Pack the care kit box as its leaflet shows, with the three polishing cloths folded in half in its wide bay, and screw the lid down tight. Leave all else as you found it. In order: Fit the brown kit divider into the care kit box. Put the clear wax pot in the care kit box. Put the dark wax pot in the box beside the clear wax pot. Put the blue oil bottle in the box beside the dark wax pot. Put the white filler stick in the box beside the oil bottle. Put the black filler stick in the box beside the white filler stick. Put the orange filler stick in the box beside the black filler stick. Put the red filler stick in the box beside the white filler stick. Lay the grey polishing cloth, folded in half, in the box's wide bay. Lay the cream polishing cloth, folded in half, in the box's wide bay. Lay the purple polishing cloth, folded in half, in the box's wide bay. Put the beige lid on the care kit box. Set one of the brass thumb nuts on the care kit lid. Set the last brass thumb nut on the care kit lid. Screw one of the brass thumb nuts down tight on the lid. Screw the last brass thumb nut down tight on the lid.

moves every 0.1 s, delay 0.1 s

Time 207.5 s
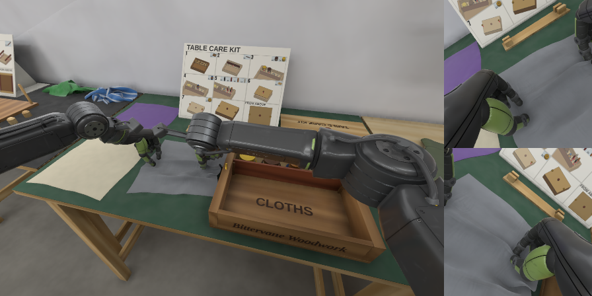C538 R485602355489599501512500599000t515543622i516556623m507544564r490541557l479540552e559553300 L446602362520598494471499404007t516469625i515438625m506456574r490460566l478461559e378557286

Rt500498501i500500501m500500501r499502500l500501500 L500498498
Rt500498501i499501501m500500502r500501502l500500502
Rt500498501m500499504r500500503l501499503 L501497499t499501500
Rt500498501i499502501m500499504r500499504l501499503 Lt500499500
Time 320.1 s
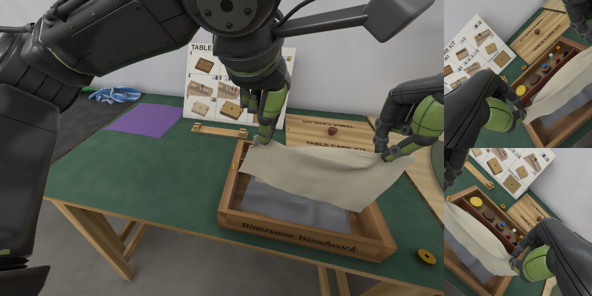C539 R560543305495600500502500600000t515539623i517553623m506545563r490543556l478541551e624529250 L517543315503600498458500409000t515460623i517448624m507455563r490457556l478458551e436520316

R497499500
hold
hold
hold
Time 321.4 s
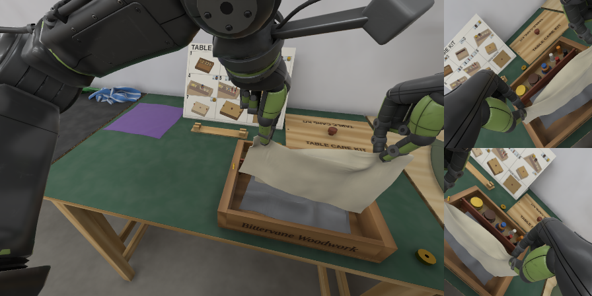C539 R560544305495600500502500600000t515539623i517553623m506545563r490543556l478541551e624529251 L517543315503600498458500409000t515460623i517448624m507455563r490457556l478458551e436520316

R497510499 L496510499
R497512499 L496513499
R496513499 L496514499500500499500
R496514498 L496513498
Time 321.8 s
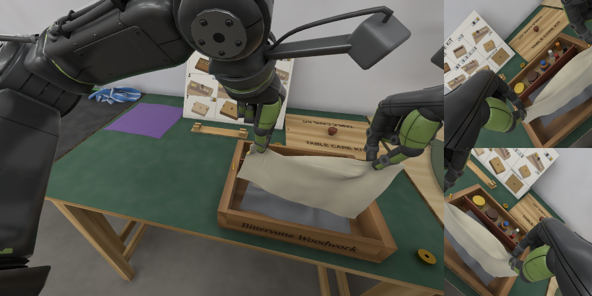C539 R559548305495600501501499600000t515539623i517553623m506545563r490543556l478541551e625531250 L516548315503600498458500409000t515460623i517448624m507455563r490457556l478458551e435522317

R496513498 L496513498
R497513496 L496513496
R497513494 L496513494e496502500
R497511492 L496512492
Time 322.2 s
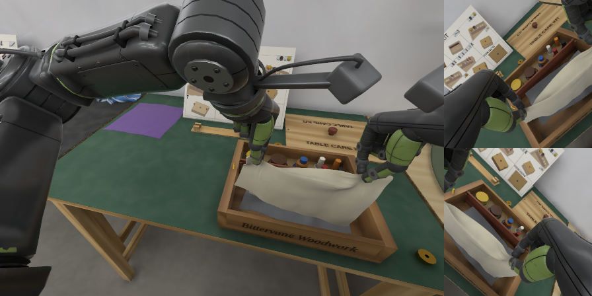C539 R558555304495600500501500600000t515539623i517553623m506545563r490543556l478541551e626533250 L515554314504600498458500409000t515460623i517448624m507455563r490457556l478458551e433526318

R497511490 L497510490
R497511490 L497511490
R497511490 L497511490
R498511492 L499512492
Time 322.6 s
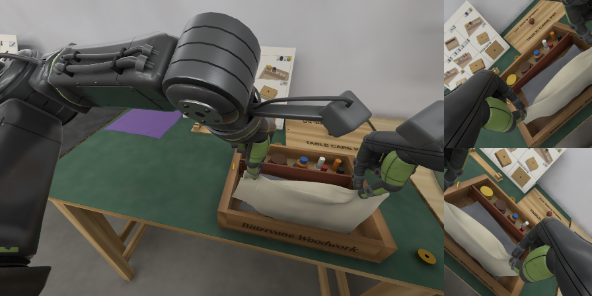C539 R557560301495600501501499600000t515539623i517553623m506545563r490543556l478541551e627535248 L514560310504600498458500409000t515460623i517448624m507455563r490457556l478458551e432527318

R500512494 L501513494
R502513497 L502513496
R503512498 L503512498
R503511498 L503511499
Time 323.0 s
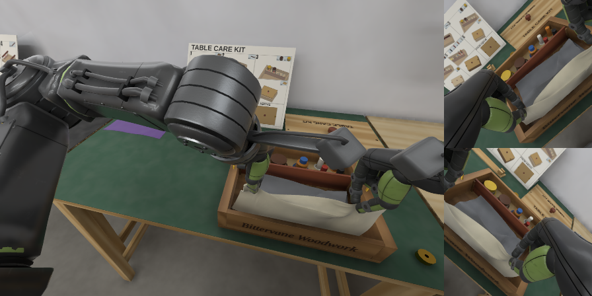C539 R557566298495600501501499600000t515539623i517553623m506545563r490543556l478541551e628538246 L514566308504600498458500409000t515460623i517448624m507455563r490457556l478458551e434529320

R502509499 L502509499
R501506499 L501506499
R500503499 L500503499
L499501499
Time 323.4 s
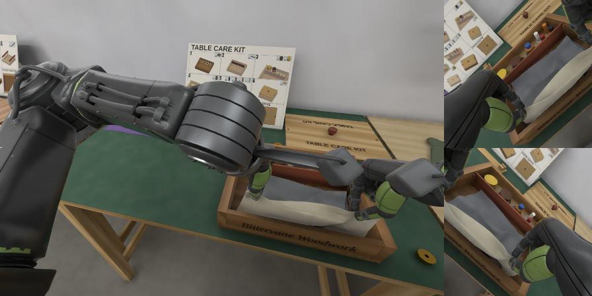C539 R558570298495600501501500600000t515539623i517553623m506545563r490543556l478541551e629541244 L515570308504600498458500409000t515460623i517448624m507455563r490457556l478458551e435531320

hold
R499499500
hold
hold
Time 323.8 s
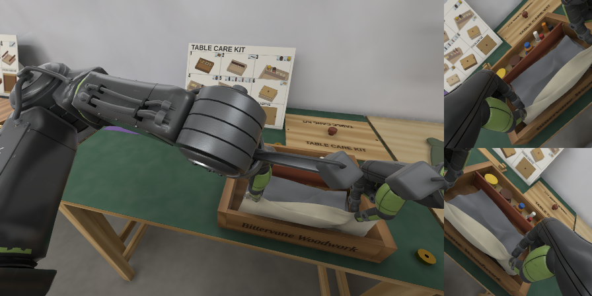C539 R559571298495600501501499600000t515539623i517553623m506545563r490543556l478541551e630541244 L515571307504600498458500409000t515460623i517448624m507455563r490457556l478458551e436531321

hold
L498499500
L497499501
hold
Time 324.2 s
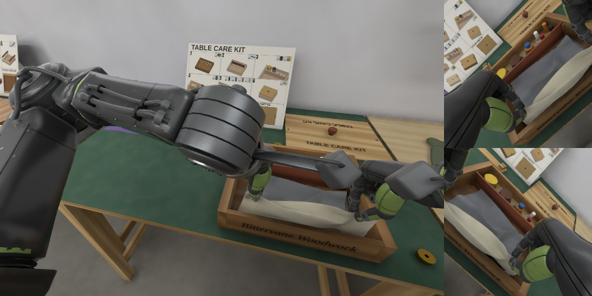C539 R559571298495600501501500600000t515539623i517553623m506545563r490543556l478541551e630541244 L515571308504600498458500409000t515460623i517448624m507455563r490457556l478458551e435531321

hold
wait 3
R500500501 L499501501501500500500
R500502503501500499500 L500502502
R501505505503500499500 L501504505502500499500
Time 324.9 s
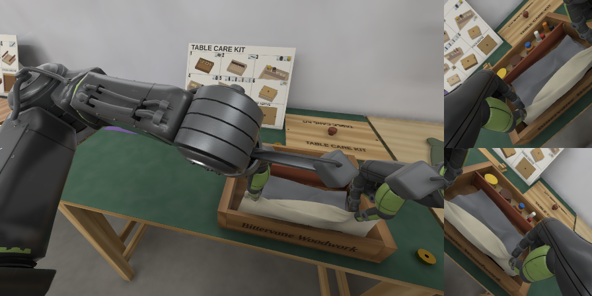C539 R559571298495600501501499600000t515539623i517553623m506545563r490543556l478541551e630541244 L515571308504600499458501409000t515460623i517448624m507455563r490457556l478458551e435531321

R501506507504500499500 L501507507503500499500
R501507509504500499500e502503498 L501508509504500499500
R502509510504500499500e501503498 L502509510505500499500
R502509510505500499500 L502509510505500498500
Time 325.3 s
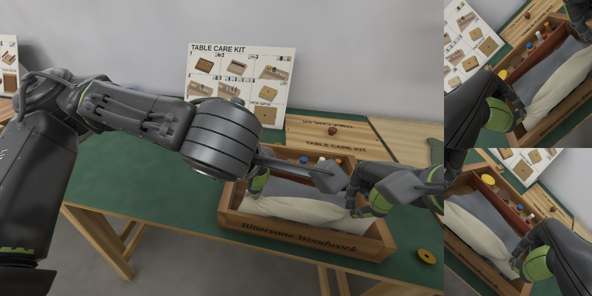C539 R558579301497600505502495600000t515539623i517553623m506545563r490543556l478541551e628548242 L515579311505600503457505410000t515460623i517448624m507455563r490457556l478458551e434538322

R502509510505500499500 L502509510505500498500
R502509510505500499500 L502510510505500499500
R502509510504500499500 L502510510505500499500
R502509510504500498500 L502509510505500499500
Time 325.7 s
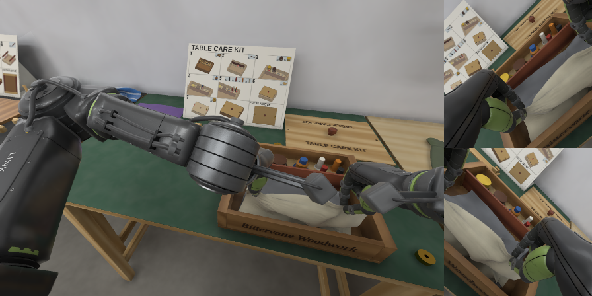C539 R560584306498599512502488599000t515539623i517553623m506545563r490543556l478541551e629551241 L516584316507599510457512410000t515460623i517448624m507455563r490457556l478458551e434542323

R501509510505500498500 L502509510504500499500
R501509510505500499500 L502509510504500499500
R502509510505500499500 L502509510505500498500
R502509510505500499500 L502509510505500498500
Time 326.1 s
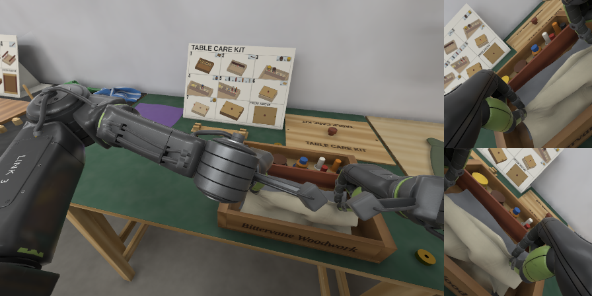C539 R561588311500598519501481598000t515539623i517553623m506545563r490543556l478541551e629554242 L518588321508598517458518411000t515460623i517448624m507455563r490457556l478458551e434545323

R502509510505500499500 L501509510505500499500
R502509510505500499500 L501509510505500499500
R502508510505500499500 L502509510505500499500
R502507511504500499500 L502508511504500498500
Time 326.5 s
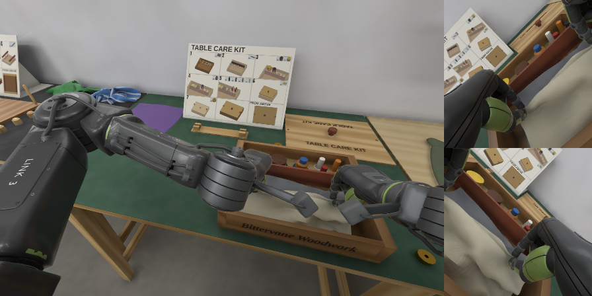C539 R562593316502597526501474597000t515539623i517553623m506545563r490543556l478541551e629557242 L519593326510597524458526413000t515460623i517448624m507455563r490457556l478458551e434548324

R502506511504500499500 L502506511504500499500e500502500
R501504509504500499500 L501504509504500499500
R501503507 L501502507
R500501505502500499500 L500502505502500499500
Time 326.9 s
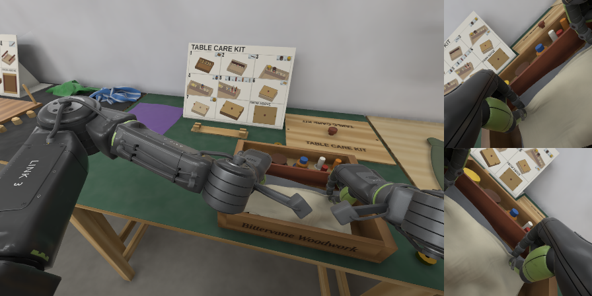C539 R565590322503595532500468595000t515539623i517553623m506545563r490543556l478541551e630555245 L521590332511595530459532414000t515460623i517448624m507455563r490457556l478458551e435545323

R500500503 L500501503
L500500501
hold
hold
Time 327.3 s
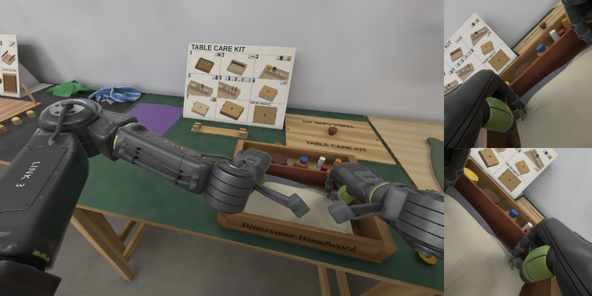C539 R565591324503594533499467594000t515539623i517553623m506545563r490543556l478541551e630555245 L522591334512594531460533415000t515460623i517448624m507455563r490457556l478458551e434546323

R499499500
hold
R499499502 L499499500
R500500504
R501500505 L499501500
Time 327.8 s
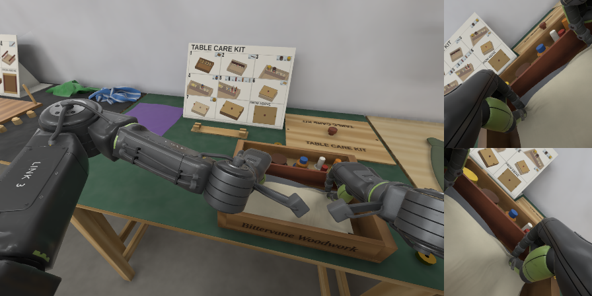C539 R565591325503594533499467594000t515539623i517553623m506545563r490543556l478541551e630555246 L522591334512594532460534415000t515460623i517448624m507455563r490457556l478458551e434546323

R501500505 L499501500
R500499504 L499501500
R499499502
hold
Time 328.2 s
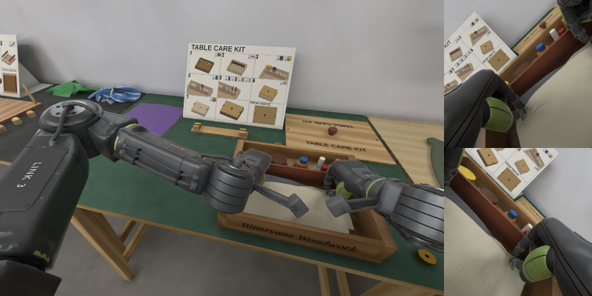C539 R566592327503594533499467594000t515539623i517553623m506545563r490543556l478541551e630556247 L522592334512594532460534415000t515460623i517448624m507455563r490457556l478458551e434547323

hold
Rt503523490i504479490 Lt504475489
Rt502517494i503485494m500500502r500499502l501500501 Lt503483493i503516493m500500502r500501502l500501501
Rt500504499i500498499m500499504r500498507l501497503 Lt501497498i500502498m500500504r500501503l501501503
Rt499494501i498507501m500499509r500498506l501498507 Lt501507501i499492501m500503508r500502508l501503506
Rt499493501i497509501m500500506 Lt501508501i499491501m499501509r500501505l501502507
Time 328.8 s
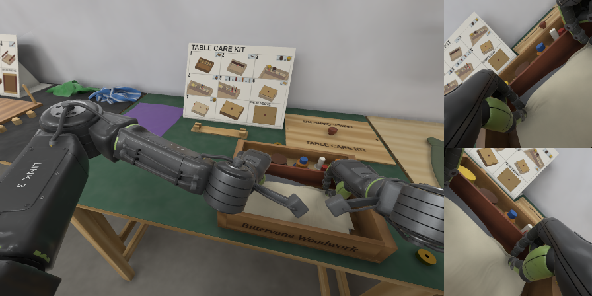C539 R566592327503594533499467594000t516539623i518554624m506544566r490541560l479540553e630556247 L521592334512594531460534415000t514461623i517447624m507455566r490458558l478459553e434547323

Rt499492502i497510502m500500504r500500502 Lt501508502i499490502
Rt500496501i499504501m500500502r500500502l500500502 Lt500504501i499496501r500500502
R499498500m500500502 Lt500501500m500500502l500500502
Rt500501500i500499500m500500502r500500502l500500501 Lt500499500r500500502l500500501
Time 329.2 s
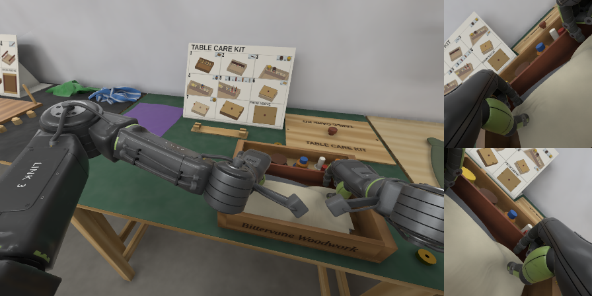C539 R566592327503594533499467594007t515531625i515563626m507544572r490540563l479539559e630556247 L521592334512594531460533415007t515469625i515438626m506456573r490459563l479461559e434547323

R499497499m500500502r500500502 L499497500i500501500r500500502
R499496499 L499496500
R499495499 L499495499
R499495499 L499494499
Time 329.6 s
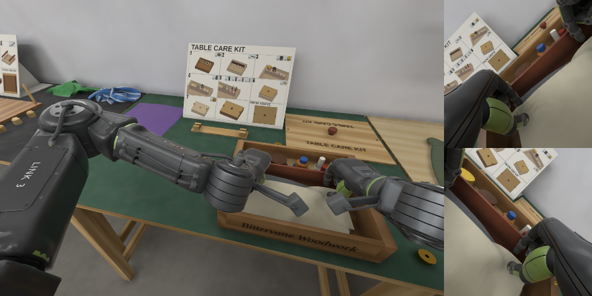C539 R566591327503594533499467594006t515532625i515562626m507544574r490540565l479539559e630555247 L521591334512594531460533415005t515468625i515439626m506457575r490459566l479461560e434546323

R499493499 L499493499
R499491499 L499492499
R499490499 L499490499
R499488498 L499488498
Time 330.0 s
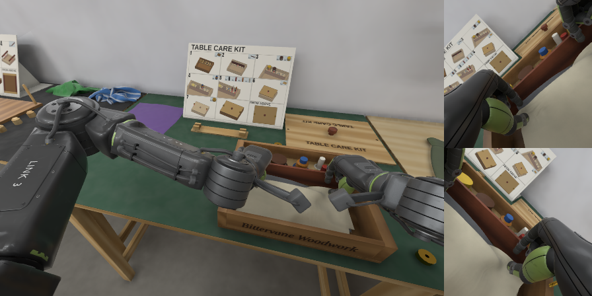C539 R566588327503594533499467594006t515532625i515562626m507544574r490540566l479539559e630554247 L522588334512594532460534415005t515468625i515439626m506457575r490459566l479461560e434545323

R499485498e500490499 L499486498
R499484497 L498484497
R498483496 L498483497e499487498
R498484497 L499484497
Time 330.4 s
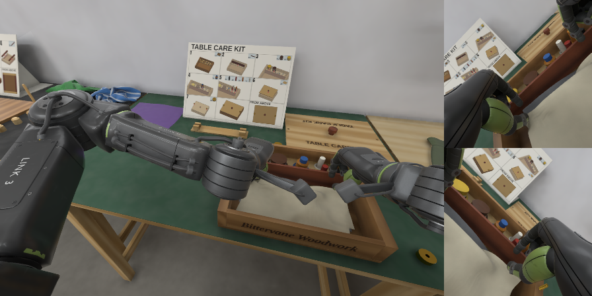C539 R566581326503594533499467594006t515532625i515562626m507544574r490540566l479539559e630551246 L521582333512594531460534415005t515468625i515439626m506457575r490459566l479461560e434542323

R498490498 L499490498
hold
hold
L499499499
R499498499500501500500t500494500i500505500 Lt500505500i500495500
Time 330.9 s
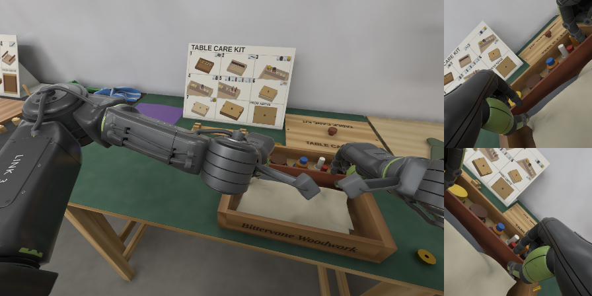C539 R564584325504594533500467594006t515532625i515562626m507544574r490540566l479539559e628554245 L521584332512594531459533415005t515468625i515439626m506457575r490459566l479461560e433544323

R498496498498501501500t500490500i500510500 L497496498498499500500t500510500i500490500
R496492497496502502500 L495492498495498500500
R494488495494503503500 L493488498493497500500
R492486494492504504500 L492486497491497500500
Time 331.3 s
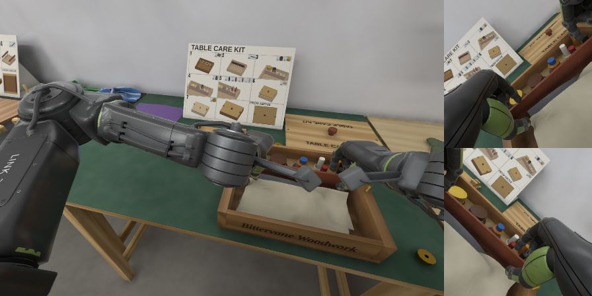C539 R564582324502596529504471596019t515523625i515571626m507544574r490540566l479539559e627553246 L519582332512596527460529413018t515476625i516430626m506457575r490459566l479461560e432543323

R492486493492504504500 L491485496490496500500
R492485494492504504500 L490485497490496500500
R493485494491504505500 L491485497490496501500
R492485494491504505500 L491485497490496501500
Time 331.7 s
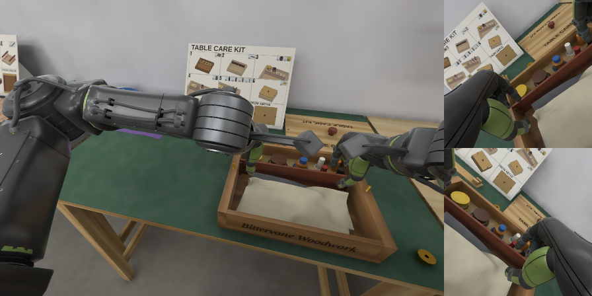C539 R560576321497599517511484598020t515522625i515572626m507544574r490540566l479539559e625548250 L516576330510599513466516407020t515478625i516429626m506457575r490459566l479461560e429540321

R493486493492504504500 L492485496490496500500
R493487494492503504500 L492486497491497500500
R494489495494503503500 L493489497493498500500
R496493496496502502500 L495493498495498500500
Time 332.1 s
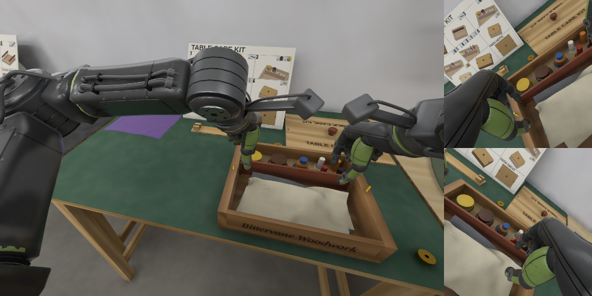C539 R557570318490599505517497599020t515522625i515572626m507544574r490540566l479539559e623544254 L513571328510600499470502405020t515478625i516429626m506457575r490459566l479461560e427538320

R498496498 L497496499
R499498499499500500500
hold
hold
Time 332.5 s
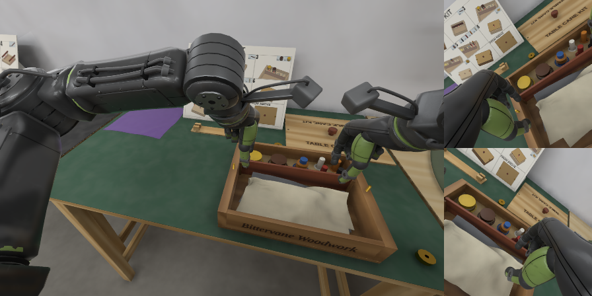C539 R557569317489599502518500598020t515522625i515572626m507544574r490540566l479539559e622543255 L512569328509599496472499404020t515478625i516429626m506457575r490459566l479461560e427537320

R500499499501500500500t500495500i499505500 L500500498t500504500i500495500
R500500499t500483500i499517500 L501501498501502500500t500516500i500483500
R501502499501500499500t500472500i500527500 L503502498502503500500t500528500i500473500
R502504499502500498500t501471498i501528498 L504502498502504500500t500528499i500474499
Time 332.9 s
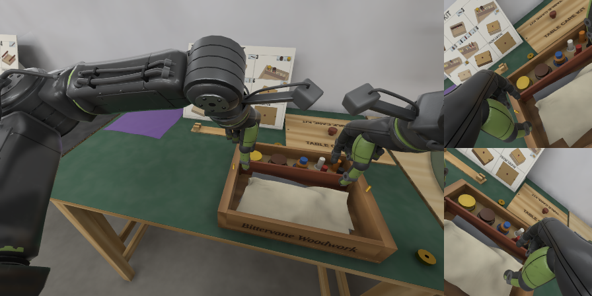C539 R557570317490599503518499598035t515513625i514582626m507544574r490540566l479539559e622543255 L512570327509600497470500405033t515486625i515419626m506457575r490459566l479461560e427538320

R503505498502500498500 L505503497502506500500t500521498i500482498
R503505498502500499500t500491498 L506504496503506500500i500491498
R503505498503500499500 L506505496503506500500e502499500
R504506498503500498500 L506505496503507500500e501500500
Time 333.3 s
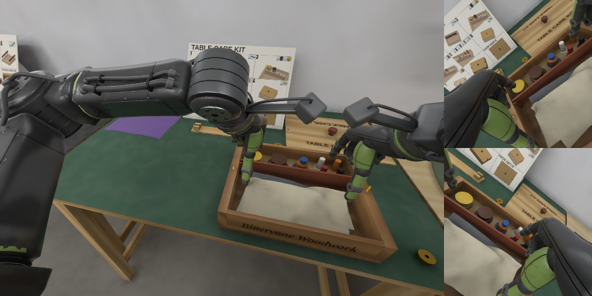C539 R559572317492599506518496598071t515489623i516605624m507544574r490540566l479539559e623544253 L515572326509600500462503408070t515511623i515396624m506457575r490459566l479461560e428539320

R504506498503500498500 L506504496503507500500
R503506498503500498500 L506505496503507500500
R503505498503500498500 L506504497504507500500
R503505498502500498500 L506504496504507500500
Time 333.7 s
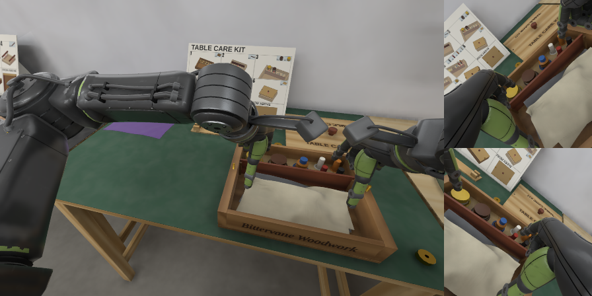C539 R561575316495599510518491598071t515488623i516605624m507544574r490540566l479539559e625546251 L518574325509600503452507412071t515512623i515394624m506457575r490459566l479461560e428539321

R503506497502500498500 L506504496503506500500
R503506498503501498500 L506504496503507500500
R503506498503500498500 L506504496503507500500
R502506498502500498500 L506505497503506500500
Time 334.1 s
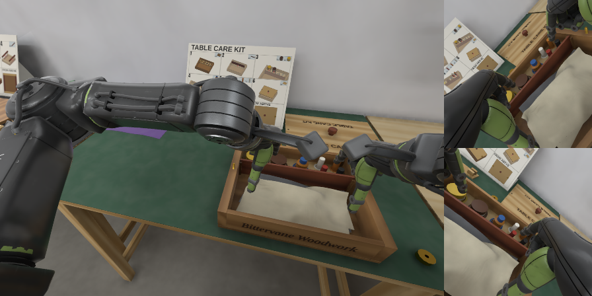C539 R562578316498599514518487597071t515488623i516605624m507544574r490540566l479539559e626548249 L521577324509599507443511418071t515512623i515394624m506457575r490459566l479461560e430541322

R501506497502500499500 L506505497503506500500
R501506498 L505505496503507501500
R501507498 L505504496503507500500
R500507498 L505505496503507500500
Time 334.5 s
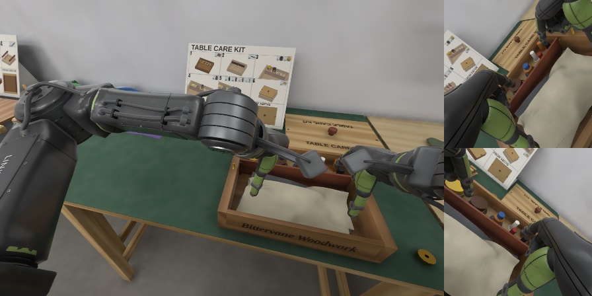C539 R564582316499599516518484597071t515488623i516605624m507544574r490540566l479539559e627550247 L524579323509599511435514425071t515512623i515394624m506457575r490459566l479461560e431543322

R499507497 L505506496503506500500
R499507497 L504508496502505500500
R499506498 L502511496501503500500
R498505498 L501513496
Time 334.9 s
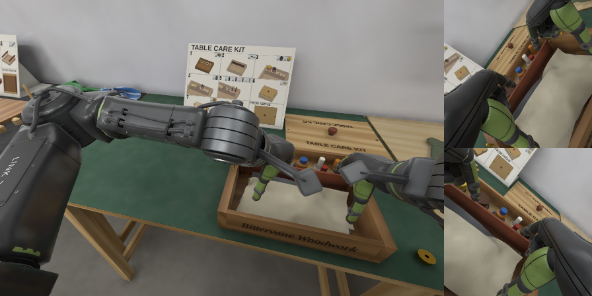C539 R564585315499599516518484597071t515488623i516605624m507544574r490540566l479539559e627552247 L526583322509599514429516431071t515512623i515394624m506457575r490459566l479461560e432545323

R498504498 L500511497
R499503499 L499509497
R499502499 L498506498
L498504498
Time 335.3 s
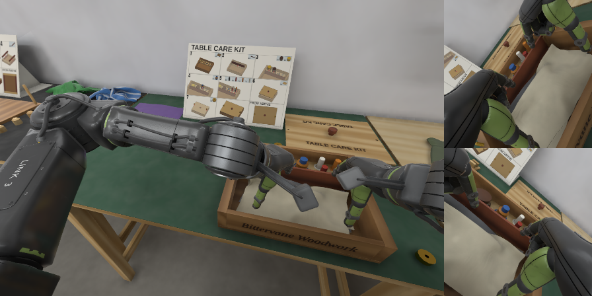C539 R563587314499599516518484597071t515488623i516605624m507544574r490540566l479539559e627553246 L527588321509599514429516432071t515512623i515394624m506457575r490459566l479461560e432548324

hold
L499500499
hold
hold
hold
R499499499
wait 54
R499500499 L499500500
R499501499 L499501499
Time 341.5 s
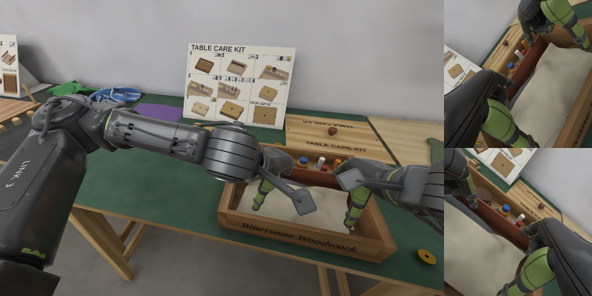C539 R563588314499599516518484597071t515488623i516605624m507544574r490540566l479539559e627553246 L527589321509599514429516432071t515512623i515394624m506457575r490459566l479461560e432549324

R499503499 L499503499
R499504499 L499504499
R499504499 L499504499
R499504499 L499504499
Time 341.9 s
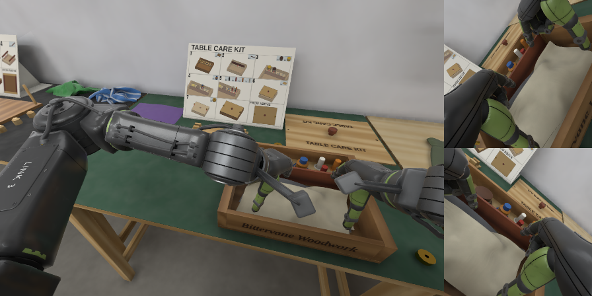C539 R563589314499599516518484597071t515488623i516605624m507544574r490540566l479539559e627554246 L527590321509599514429516432071t515512623i515394624m506457575r490459566l479461560e432550324

R499504499 L499505499
R499505498 L499505499
R499505498500500499500 L499505499
R499504499 L499505499e500500500
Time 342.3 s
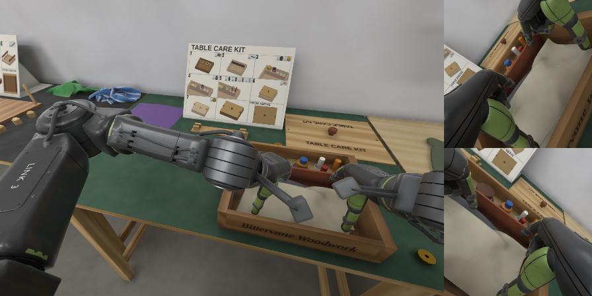C539 R563592314499599516518484597071t515488623i516605624m507544574r490540566l479539559e628555246 L527593321509599514429516432071t515512623i515394624m506457575r490459566l479461560e433552324

R499504499 L499504499
R499505498 L499504499
R499505498 L499505499
R499504499 L499505499
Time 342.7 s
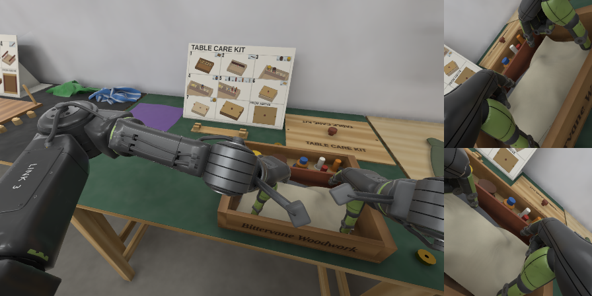C539 R563594314500599516518484597071t515488623i516605624m507544574r490540566l479539559e628556246 L527595320509599514429516432071t515512623i515394624m506457575r490459566l479461560e433552324

R499504499 L499504499
R499504499 L499504499
R499503499 L500503499
hold
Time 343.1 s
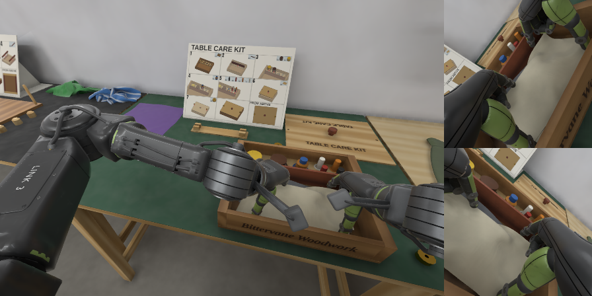C539 R563597313500599516518484597071t515488623i516605624m507544574r490540566l479539559e628557246 L526598320509599514429516432071t515512623i515394624m506457575r490459566l479461560e433554324

L499500500
hold
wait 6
R499500500
L499500499
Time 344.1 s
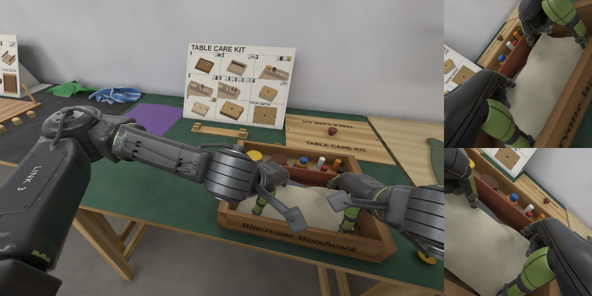C539 R563597313500599516518484597071t515488623i516605624m507544574r490540566l479539559e628557246 L527598321509599514429516432071t515512623i515394624m506457575r490459566l479461560e433555324

R499500499
R499501499 L499501499
L499501500
R499500500 L500501500
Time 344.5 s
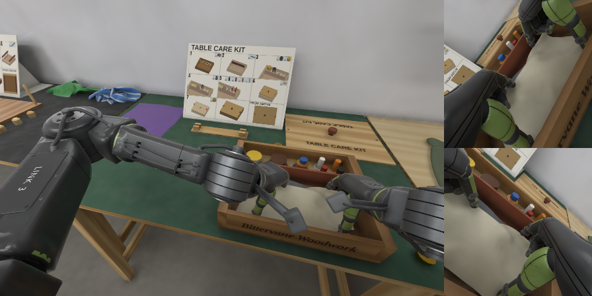C539 R563598313500599516518484597071t515488623i516605624m507544574r490540566l479539559e628558246 L527599320509599514429516432071t515512623i515394624m506457575r490459566l479461560e433555324

R499500500
R499501500 L499501499
hold
R499500499
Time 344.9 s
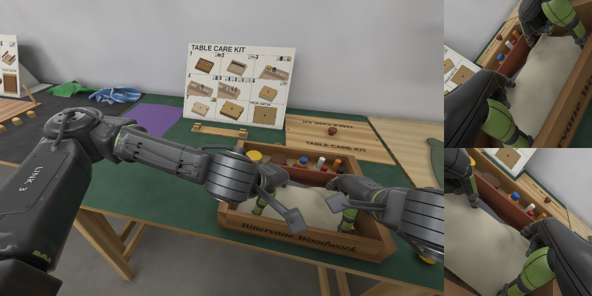C539 R563599314500599516518484597072t515488623i516605624m507544574r490540566l479539559e628558246 L527599321509599514429516432072t515512623i515394624m506457575r490459566l479461560e433555324

R499500499 L499500500501501499500
hold
R499500500
Rt501499500
Lt500499500
hold
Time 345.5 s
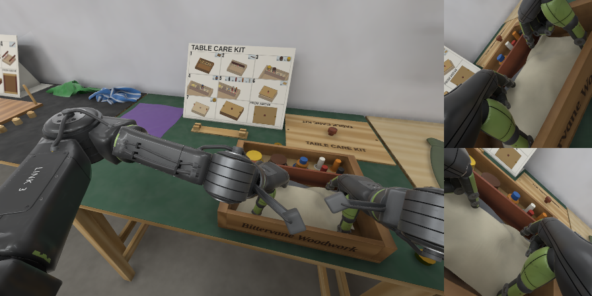C539 R563599314500599516518484597072t515488623i516605624m507544574r490540566l479539559e628558246 L527599321510599514428517432072t515513623i515394624m506457575r490459566l479461560e433555324

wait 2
Lt500498501
hold
Lt500498500
hold
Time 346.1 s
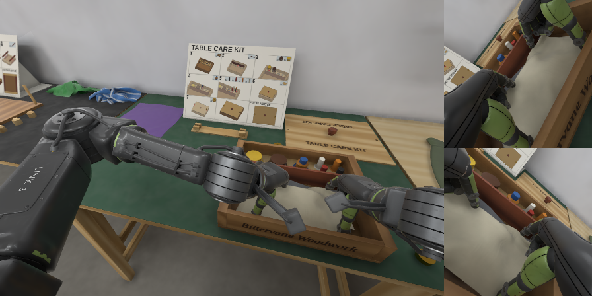C539 R563599314500599516518485597072t515488623i516605624m507544574r490540566l479539559e628558246 L527599321510599514428517432072t515513623i515394624m506457575r490459566l479461560e433555324

Lt500498500
Rt501500500
Lt501496501
Lt501495501
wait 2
